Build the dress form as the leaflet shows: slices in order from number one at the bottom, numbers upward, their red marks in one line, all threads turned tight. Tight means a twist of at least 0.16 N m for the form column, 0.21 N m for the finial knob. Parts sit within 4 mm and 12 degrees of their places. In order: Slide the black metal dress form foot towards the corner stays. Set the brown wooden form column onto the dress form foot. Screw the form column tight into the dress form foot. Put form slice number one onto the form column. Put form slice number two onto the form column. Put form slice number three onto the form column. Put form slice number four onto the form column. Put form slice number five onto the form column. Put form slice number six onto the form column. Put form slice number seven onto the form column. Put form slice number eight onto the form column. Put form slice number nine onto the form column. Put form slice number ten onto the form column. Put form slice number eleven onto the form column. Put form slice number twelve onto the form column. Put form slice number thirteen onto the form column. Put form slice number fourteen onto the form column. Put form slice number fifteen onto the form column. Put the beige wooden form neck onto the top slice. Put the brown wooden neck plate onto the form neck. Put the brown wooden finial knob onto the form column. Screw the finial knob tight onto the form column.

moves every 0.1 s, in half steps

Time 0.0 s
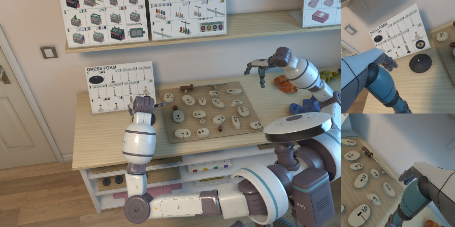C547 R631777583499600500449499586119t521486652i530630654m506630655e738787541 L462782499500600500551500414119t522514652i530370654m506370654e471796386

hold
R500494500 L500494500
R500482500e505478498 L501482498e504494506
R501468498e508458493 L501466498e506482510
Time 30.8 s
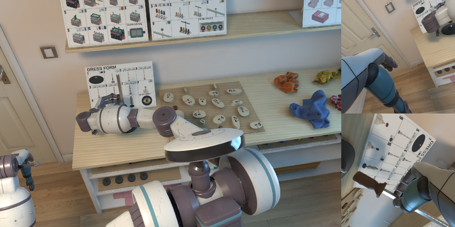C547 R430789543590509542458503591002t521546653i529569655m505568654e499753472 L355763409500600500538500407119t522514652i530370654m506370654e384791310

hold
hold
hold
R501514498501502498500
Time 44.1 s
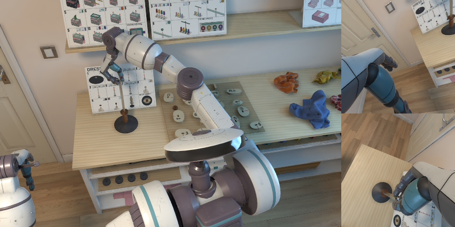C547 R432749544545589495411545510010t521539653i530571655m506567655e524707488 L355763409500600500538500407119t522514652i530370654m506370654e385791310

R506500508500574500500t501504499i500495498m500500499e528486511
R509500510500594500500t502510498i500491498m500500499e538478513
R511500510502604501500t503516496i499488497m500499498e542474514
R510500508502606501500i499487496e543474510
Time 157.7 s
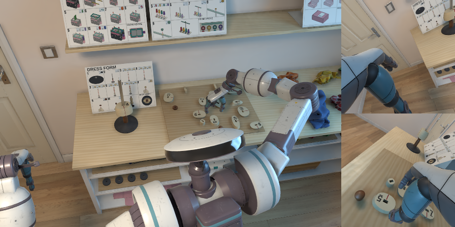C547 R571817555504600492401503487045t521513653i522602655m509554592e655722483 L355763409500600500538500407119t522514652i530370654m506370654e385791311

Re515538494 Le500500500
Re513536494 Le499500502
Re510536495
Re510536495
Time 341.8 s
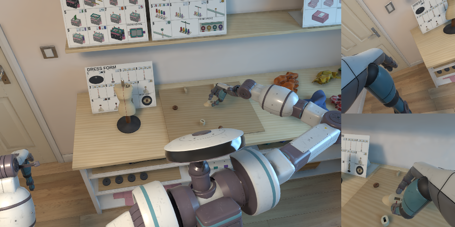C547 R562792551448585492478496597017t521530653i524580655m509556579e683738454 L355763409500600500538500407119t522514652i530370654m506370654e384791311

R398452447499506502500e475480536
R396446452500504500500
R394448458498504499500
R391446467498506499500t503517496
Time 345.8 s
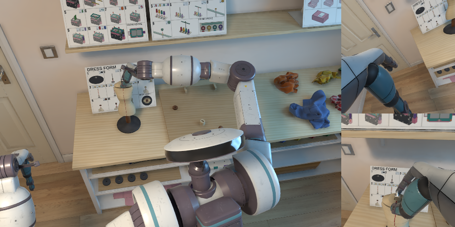C547 R439751543448585502497495600017t522530653i524580655m509556579e584711505 L355763409500600500538500407119t522514652i530370654m506370654e384791311

R500508500
R500502500501500498500
hold
Rt502513497i501488497
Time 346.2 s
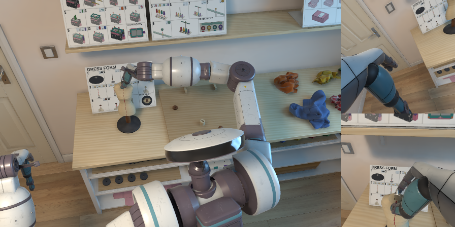C547 R439753543448585503497495600017t523530653i524580655m509556579e584711505 L355763409500600500538500407119t522514652i530370654m506370654e384791311

Rt500504499i500496499
Rt500499500i501500500
Ri501500500
R502496501t500499500i500501500
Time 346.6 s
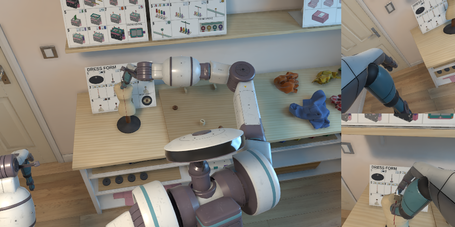C547 R439753543448585503497495600020t523529653i524582655m509556579e584711505 L355763409500600500538500407119t522514652i530370654m506370654e384791311

R521476501
R547456503500502500500t499497500i499503500e542476493
R581456504499506502500t500494500i499508500m500499504e573478491
R604474503499512502500t499491500i498511500m500500507e590486488
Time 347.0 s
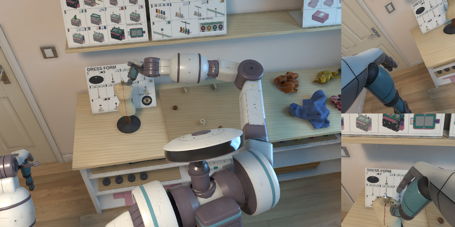C547 R451746544448585504500495600026t522525653i523587655m509555581e592708504 L355763409500600500538500407119t522514652i530370654m506370654e384791311

R616506501499516502500t499494500i498509500m500500507e597504488
R614532498498516499500t499498500m499500508e595518488
R609558495498518499500m499499506e589530488
R604572493498522499500m500499505e580534487
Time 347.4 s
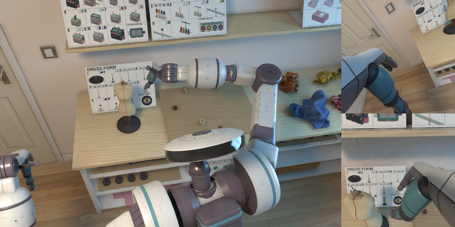C547 R475754544448585511514495599033t521521653i521594655m508554590e613711501 L355763409500600500538500407119t522514652i530370654m506370654e385791311

R602576490497524501500m500500503e573532484
R603578488497526501500e573536483
R605576489499526502500e568540481
R604580491500526500500e564540479
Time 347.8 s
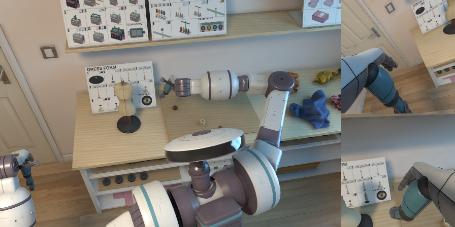C547 R496769542449584520532496595033t521521653i521594655m508554592e628719497 L355763409500600500538500407119t522514652i530370654m506370654e385791311

R602578492500528500500e562534479
R602580490498528499500e559536476
R602578490499528502500e558540473
R602578490499526502500e559540469
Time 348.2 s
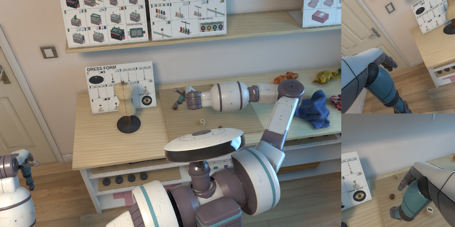C547 R518785540453583530550497587033t521521653i521594655m508554592e642727492 L355763409500600500538500407119t522514652i530370654m506370654e384791311

R603580488500526500500e557540469
R602576490500524500500e561536464
R602580490500522500500e562538460
R602576492500522500500e561532457
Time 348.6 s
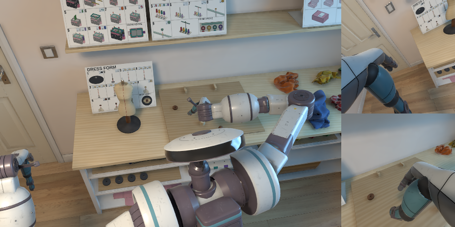C547 R540801539457582538564498577033t521521653i521594655m508554592e655735484 L355763409500600500538500407119t522514652i530370654m506370654e384791311

R600578491500520500500e557530456
R591578493500516500500e553528457
R563580494500510500500e532524473
R535574495
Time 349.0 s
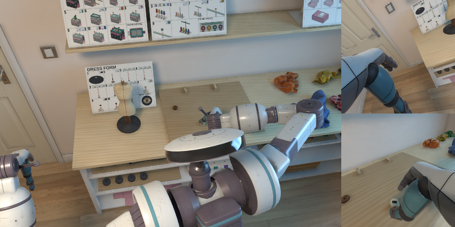C547 R556818537460582542571498571033t521521653i521594655m508554592e665741475 L356763409500600500538500407119t522514652i530370654m506370654e384791311

R513546498
R502516501500502500500
hold
hold
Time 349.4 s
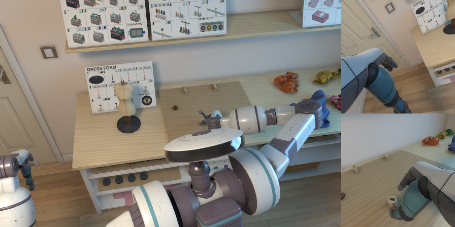C547 R557822538461582542571498570033t521521653i521594655m508554592e665743475 L355763409500600500538500407119t522514652i530370654m506370654e384791311

hold
hold
R493516515t500504500i501495500
R489534528t500505500i501494500
R486542529500498500500t500505500i501494500
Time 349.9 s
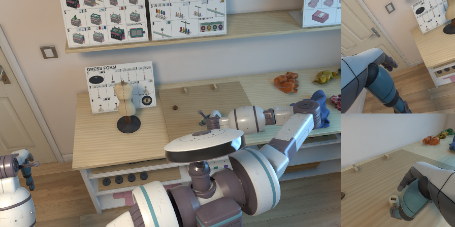C547 R556825540461582542571498570029t521524653i522591655m508554592e662744477 L355763409500600500538500407119t522514652i530370654m506370654e384791311

R489536521t500504500i500494500
R496524511t500504500i500494500
R499512504500500500500t500504500i501494500e491496508
R500506500t500504500i501494500e494496504
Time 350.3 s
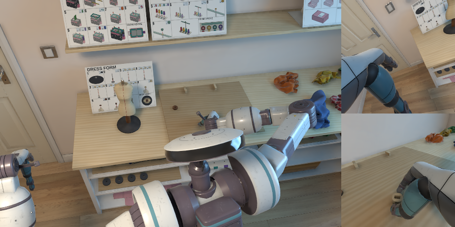C547 R555830543461582542571498571021t522528653i523585655m508554592e660746480 L355763409500600500538500407119t522514652i530370654m506370654e384791311

Rt500504500i501494500
Rt499504500i500494500
Rt499504500i500494500
Rt500502499i500497499
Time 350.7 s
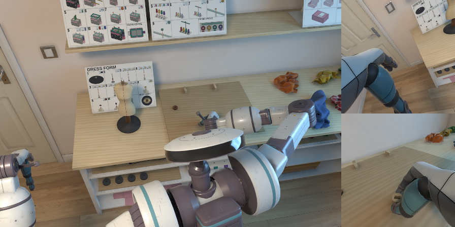C547 R554831543461582541571498571015t521532654i523578656m508555592e660746480 L355763409500600500538500407119t522514652i530370654m506370654e384791311

Rt501507498i501492497m500500498
Rt501513497i502487496m500499496
Rt501515497i502487496
Ri502487496m500500496
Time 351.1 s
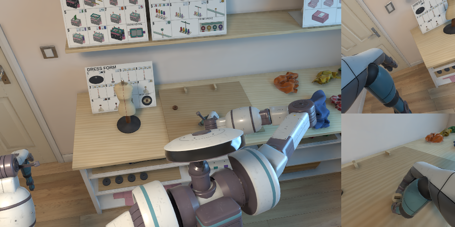C547 R554831543461582541571498571013t521532653i524577655m508554589e660746480 L355763409500600500538500407119t522514652i530370654m506370654e384791311

Rt502515497m500500496
R500494500m500500496
R498462499m500500496
R494426500500498500500
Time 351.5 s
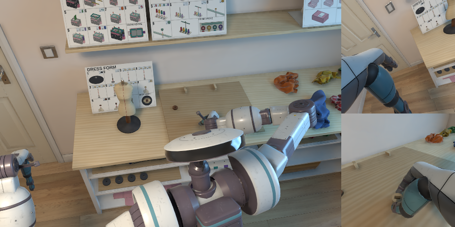C547 R554830543461582541571498571013t521533653i524577655m509554585e660745479 L355763409500600500538500407119t522514652i530370654m506370654e384791311

R473404499500494500500m500500496e504462499
R450402498500490500500
R422406499500486500500m500501497
R403414499498482499500e451464538
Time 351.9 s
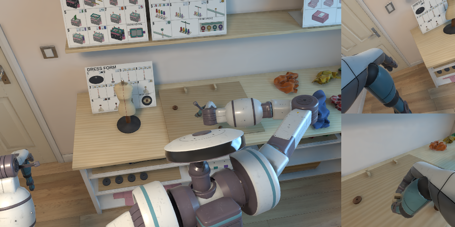C547 R545808543458582539566498575013t521533653i524577655m509555580e659738481 L355763409500600500538500407119t522514652i530370654m506370654e384791311

R395418498498480499500e444462542
R398416497500480500500e445462538
R398418495500478500500e444464536
R398418497499478502500e442462533
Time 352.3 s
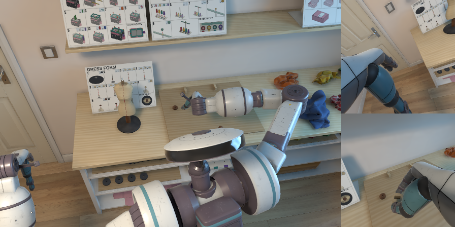C547 R523791542453582532554498584013t521533653i524577655m509555580e646730490 L355763409500600500538500407119t522514652i530370654m506370654e384791311

R398418497499476502500e444460530
R397416499499476502500e440458526
R399418498500476500500e437460525
R399416498500476500500e435456523
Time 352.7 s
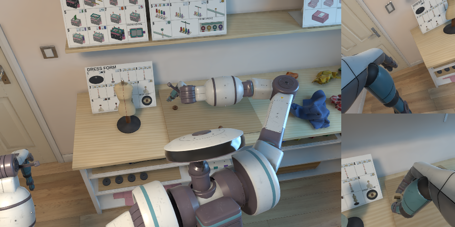C547 R504776541449582524541499591013t521533653i524577655m509555580e633722496 L355763409500600500538500407119t522514652i530370654m506370654e384791311

R399420498499476502500e439460519
R397418499499476502500e433458518
R398418497499478502500e429462516
R398414497499480502500e428460514
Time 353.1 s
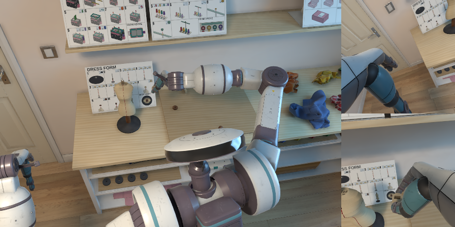C547 R482758540446583514525500597013t521533653i524577655m509555580e618713500 L355763409500600500538500407119t522514652i530370654m506370654e384791311

R398418497500482500500e422460512
R399418498500484500500e419460509
R410430497499488502500e429468505
R429444497501492503500
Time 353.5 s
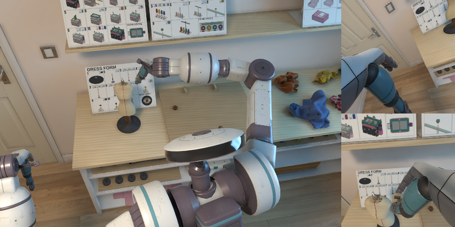C547 R459740539444583506511501599013t521533653i524577655m509555580e601704502 L355763409500600500538500407119t522514652i530370654m506370654e384791311

R460466499
hold
hold
R504500501
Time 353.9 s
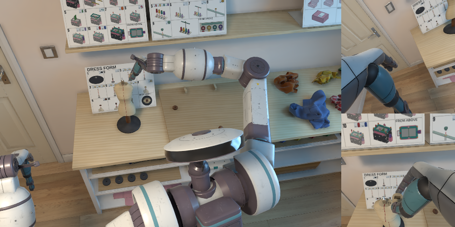C547 R453735538444583506510500600013t521533653i524577655m509555580e597703502 L355763409500600500538500407119t522514652i530370654m506370654e384791311

hold
hold
R477502507500498500500
R458502513500496500500
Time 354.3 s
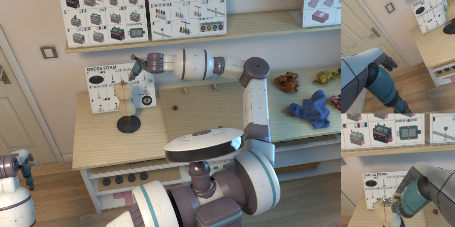C547 R452735539443582506509500600013t521533653i524577655m509555580e595703502 L355763409500600500538500407119t522514652i530370654m506370654e384791311

R444502517499496502500
R444502517501496503500e451498502
R455504514
R470506509502498501500
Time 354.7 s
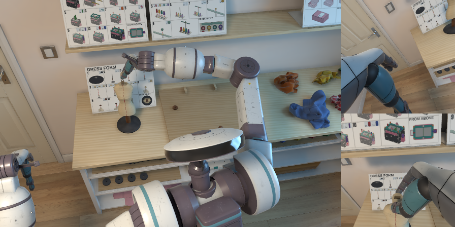C547 R441736542443582504506500600013t521533653i524577655m509555580e585703503 L355763409500600500538500407119t522514652i530370654m506370654e384791311

R485514506
R493522502
R499528502499500502500
R500530500
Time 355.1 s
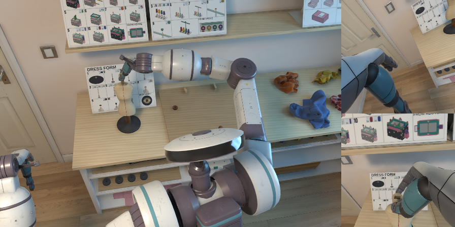C547 R439740543443582503506500600013t521533653i524577655m509555580e584706504 L355763409500600500538500407119t522514652i530370654m506370654e384791311

R500528500
R501528498e501510503
R500530500e501510503
R500530500e501510503
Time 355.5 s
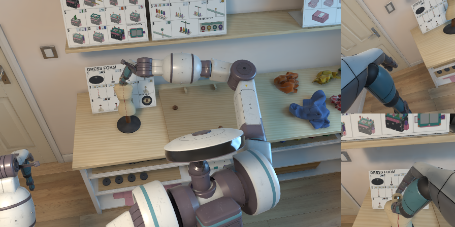C547 R439745543442582503506500600013t521533653i524577655m509555580e584709504 L355763409500600500538500407119t522514652i530370654m506370654e384791311

R500520500
R500508500
hold
hold
Rt502511497i502490497m500500499
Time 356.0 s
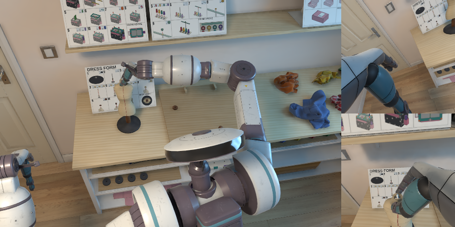C547 R439749543442582503506500600013t521533653i524577655m509555580e584710505 L355763409500600500538500407119t522514652i530370654m506370654e385791311

R500502500t500504499i500497499
R500500500t500499500i500501500m500500501
R502494501m500500501
R513476498t500499500
